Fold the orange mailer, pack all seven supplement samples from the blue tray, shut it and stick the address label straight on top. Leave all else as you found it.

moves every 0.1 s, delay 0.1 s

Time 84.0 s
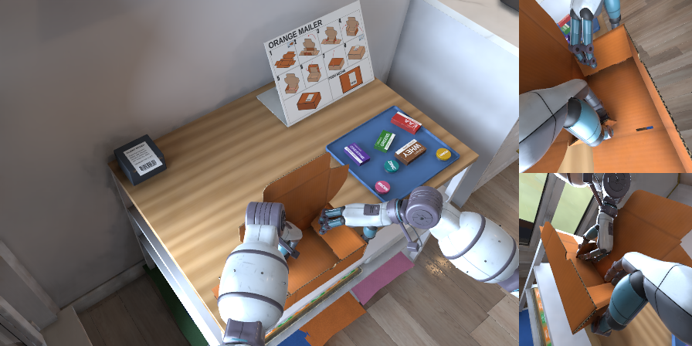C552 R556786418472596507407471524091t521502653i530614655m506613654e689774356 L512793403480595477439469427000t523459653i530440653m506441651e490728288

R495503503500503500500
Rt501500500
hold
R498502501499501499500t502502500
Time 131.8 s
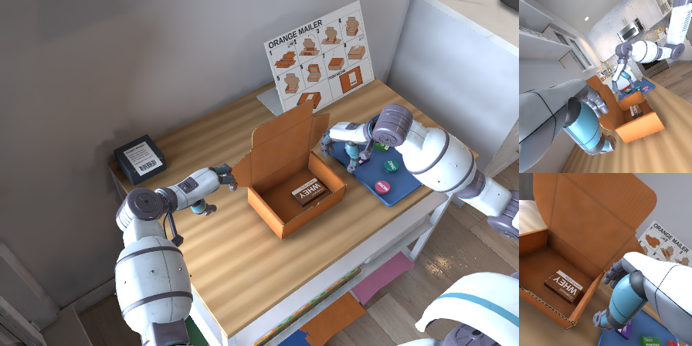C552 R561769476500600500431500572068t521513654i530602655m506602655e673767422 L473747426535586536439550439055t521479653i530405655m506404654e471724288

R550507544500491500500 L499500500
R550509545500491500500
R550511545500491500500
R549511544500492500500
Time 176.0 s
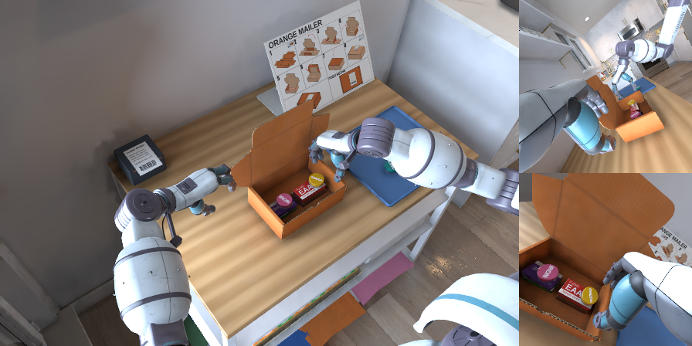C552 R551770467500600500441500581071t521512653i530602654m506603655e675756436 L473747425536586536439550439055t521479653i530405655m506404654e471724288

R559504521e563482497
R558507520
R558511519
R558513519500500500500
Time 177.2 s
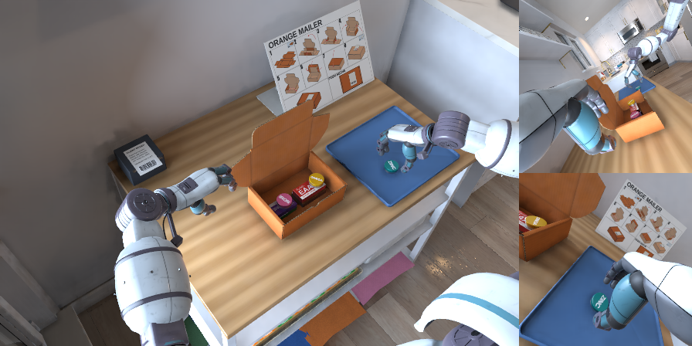C552 R605784485500600500441500581070t521513653i530603654m506603655e730736426 L473747425535586536439550439055t521479653i530405655m506404654e471723288

R500508501t500502500i500498500m500498500
R500516502t500505500i500495500m500495500
R500521502i500495500m500495500
R500518501t500505500i500495500m500495500
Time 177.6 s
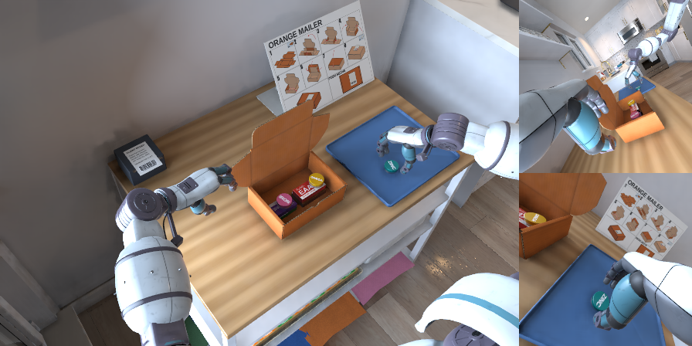C552 R605787486500600500441500581066t521515653i530601654m506601655e730738425 L473747425535586536439550439055t521479653i530405655m506404654e471723288

R500513500t500504500i500495500m500495500
R500507499t500504500i500495500m500494500e501500500
Rt500504500i500495500m500494500
R501502500t500504500i500496500m500494500
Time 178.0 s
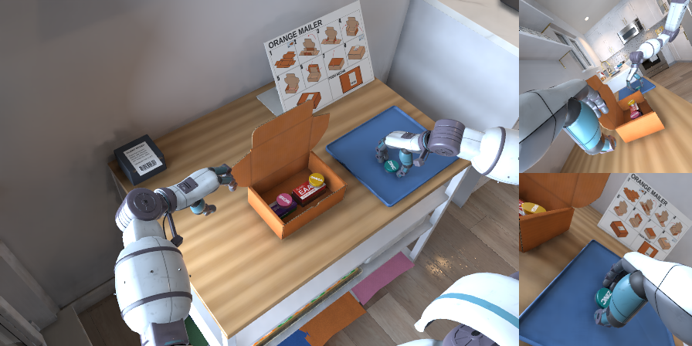C552 R605792486500600500441500581054t521520653i529594654m506594655e729739424 L473747425535586536439550439055t521479653i530405655m506404654e471723288

Rt500504500i500496500m500494500
Rt500505500i500496500m500494500
Ri500496500m500494500
Rt500506500i500496501m500494500
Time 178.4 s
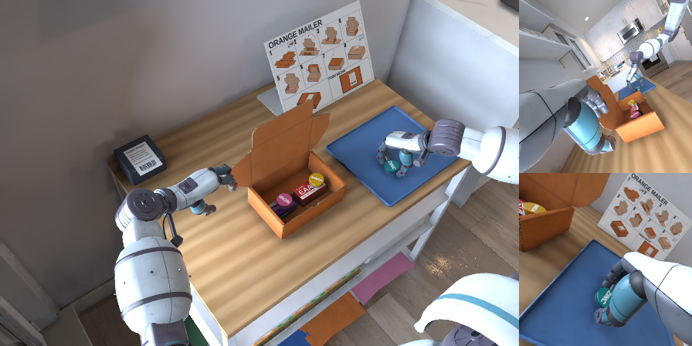C552 R605792486500600499441500581047t521521654i529589654m506586655e729739425 L473747425535586536439550439055t521479653i530405655m506404654e471724288

Rt500507499i500496500m500494499
Rt500508500i500495500m500499500
Rt500503500i500493500
Rt500506499i500498499m500498499
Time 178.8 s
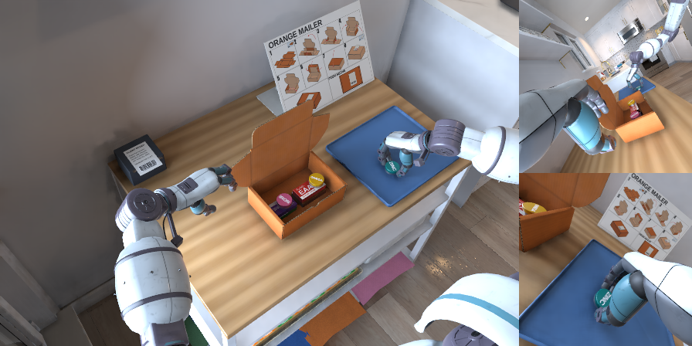C552 R605792486500600499441501581041t521522654i529584655m506582655e729739425 L473747425535586536439550439055t521479653i530405655m506404654e471724288

Rt501513498i500494498m500495498
Rt501521496i500491497m500493498
Rt502524495i500489497m500494498
Ri500489497m500494498
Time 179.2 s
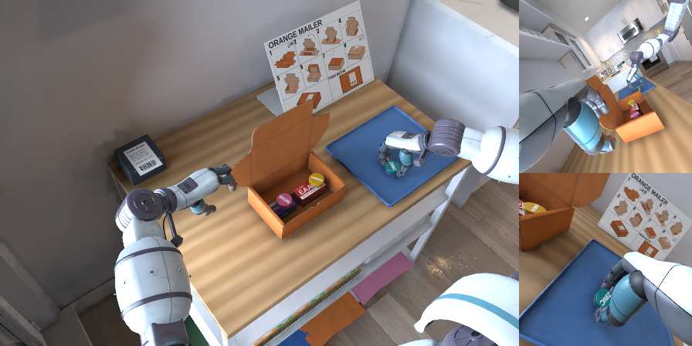C552 R605792486500600499441501581039t521522654i530583654m506581654e729739425 L473747425535586536439550439055t521479653i530405655m506404654e471724288

Ri500488497m500493498
Rt501522496
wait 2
R500488500
R498474500
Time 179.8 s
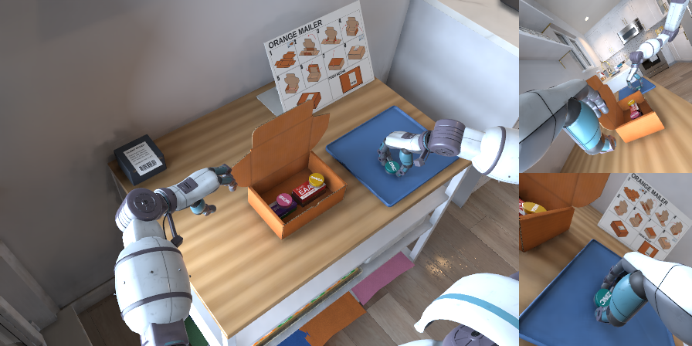C552 R605792486500600499441501581038t521524653i530583654m506581655e730738425 L473747425535586536439550439055t521479653i530405655m506404654e471724288

R488464497
R476466492
R463472487
R453479485
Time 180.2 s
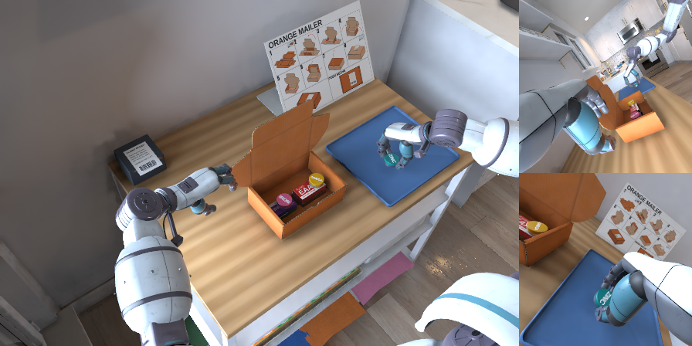C552 R601780484499600500441500581038t521524653i530583654m506581655e726738428 L473747425535586536439550439055t521479653i530405655m506404654e471724288

R449483483
R448483483
R448487482
R448491482
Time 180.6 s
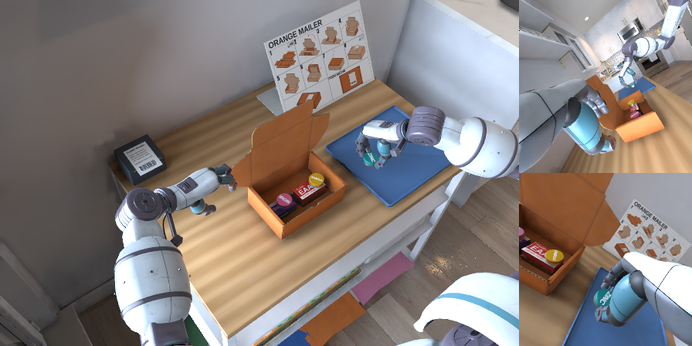C552 R578771477500600500441500581038t521524653i530583654m506581655e699750435 L473747426535586536439550439055t521479653i530405655m506404654e471724288

R448496481e445514506
R448497480
R448499478
R449502476
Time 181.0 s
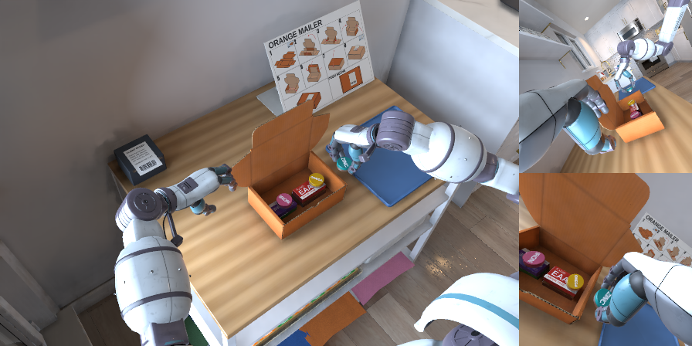C552 R559769470500600500441500581038t521524653i530583654m506581655e682755436 L473747425535586536439550439055t521479653i530405655m506404654e471724288

R451503473
R454505473e455508492
R462515481e467506492
R473523491
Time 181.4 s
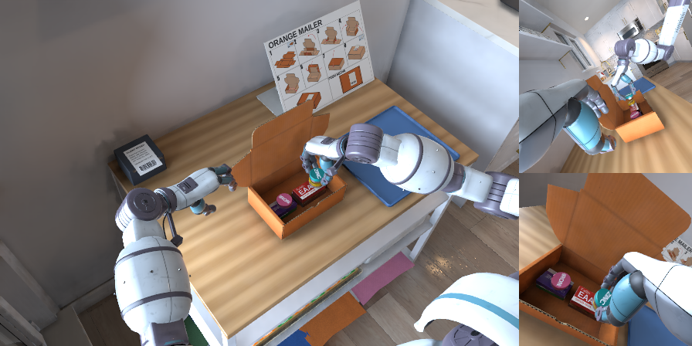C552 R538771460500600500441500581038t521524653i530583654m506581655e661759434 L473747425535586536439550439055t521479653i530405655m506404654e471724288

R487527497
R496524500
R501515501
hold
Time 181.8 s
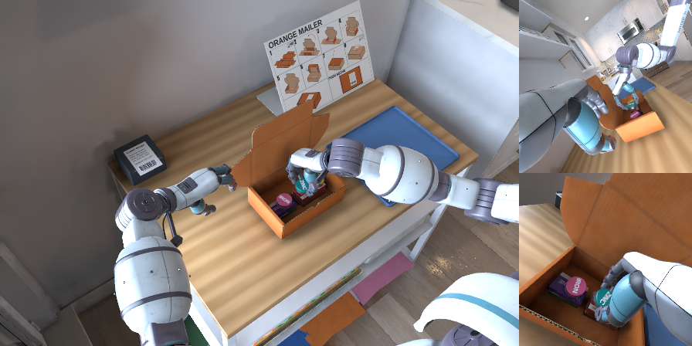C552 R530780457501600500441500581038t521524653i530583654m506581655e656762430 L473747426535586536439550439055t521479653i530405655m506404654e471724288

hold
hold
R500503500t501516497i499491498m501494498 L501497507499496494500
R500504500t500506499i500497499m500498499 L503493514498491489500e501503503
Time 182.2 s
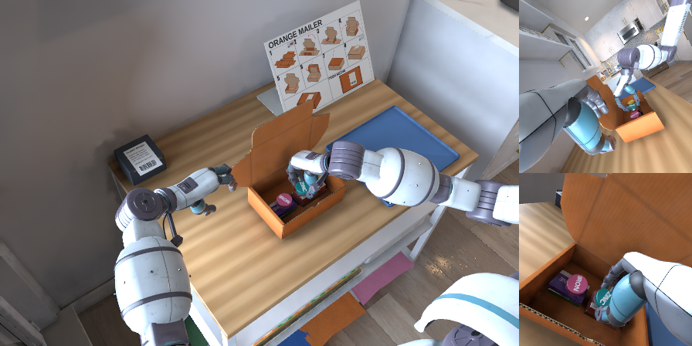C552 R531781457500600500441500581038t521524653i530583654m506581655e657762430 L473747425535586536439550439055t521479653i530405655m506404654e471724288

Rt500499500i500501500m500501500 L504491518498489486500e502504503
L504491517498489486500
Ri500501500m500501500 L504491517499489486500
R501500500t500499500i500501500m500501500 L504492517499489486500
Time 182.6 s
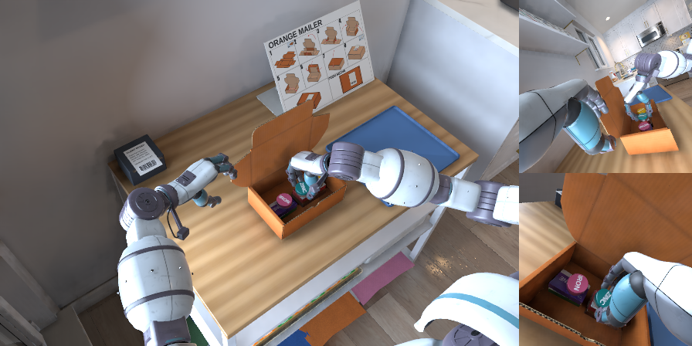C552 R531782457500600500441500581041t521522653i530584655m506582655e657762430 L475743432545580538458557430055t521479653i530405655m506404654e472725290

Rt500497500i500503500m500503500 L505492517499488486500
R501500500499500500500t500494500i500508500m500509500 L505492517498488486500
R501501499t500493500i500511500m500514500 L505491517498489486500
R502501499t500492500i500512500m500514500 L505491517499489487500
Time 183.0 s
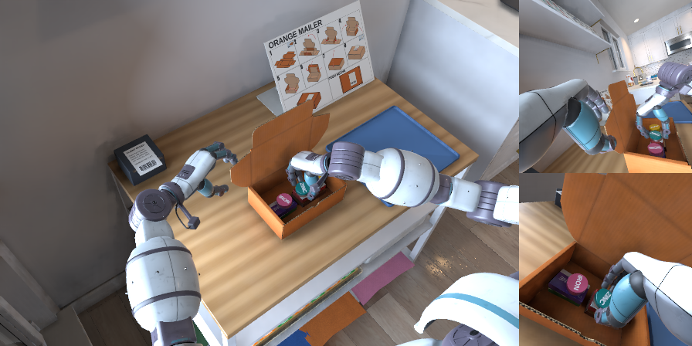C552 R531782457500600500441500581048t521519653i530588655m506586655e657762430 L477739439554572544482561423055t521479653i530405655m506404654e474728291

Rt500492500i500511500m500512500 L505492517499489487500
R501500499499500499500t500493500i500509500m500509500 L505492516499489486500
R501500499t500497500 L505491516499489486500e501501498
R501502500 L505493515499489487500
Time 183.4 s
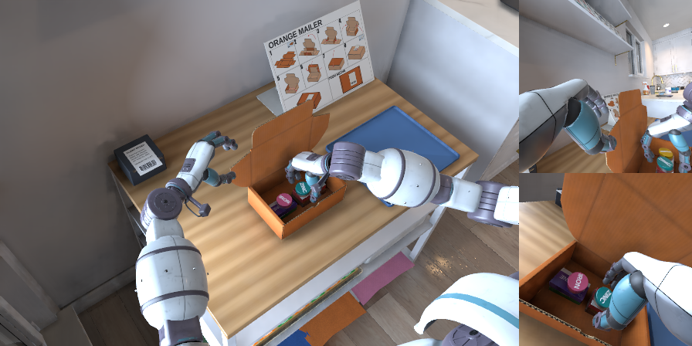C552 R531783457500600499441501581073t521510654i530603655m505603655e657762429 L479735447560561551506560420055t521479653i530405655m506404654e475731291

R501508500t500502500 L503495510499493492500
R501514500 L502499504500497497500
R501518500
R500518500
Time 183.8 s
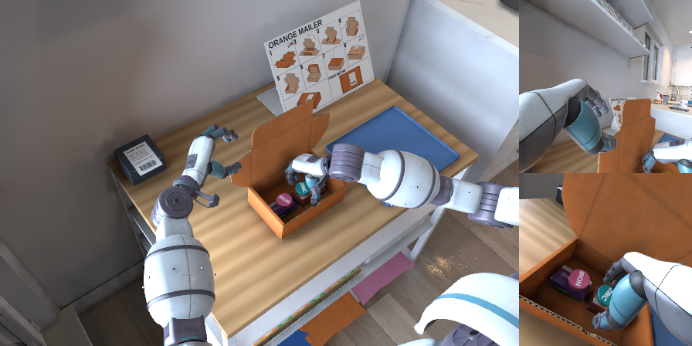C552 R532786457501600498441502581075t521510653i530605655m505605655e658763428 L481733451562555556521557421055t521479653i530405655m506404654e475730291

R499516499
R500514500e503501499
R500514500
R501513500
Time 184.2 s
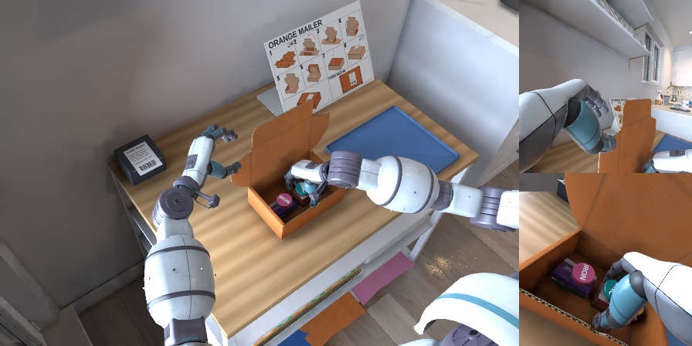C552 R532792457501600498441502581075t521510653i530605655m505605655e659764427 L481733451562554556522557421055t521479653i530405655m506404654e475730291

R501513499m500502500
R501513500
hold
Rt501500500
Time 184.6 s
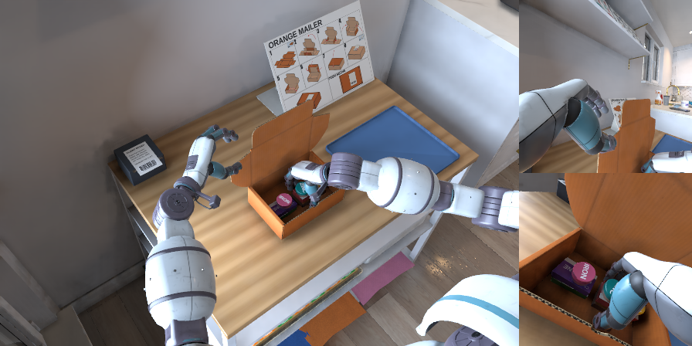C552 R532793457500600499441501581074t521511653i530605655m506605654e660764427 L481733451562555556521557421055t521479653i530405655m506404654e475731291

hold
Rm501502501
L498499502
L497499503
Ri499500500m500503501
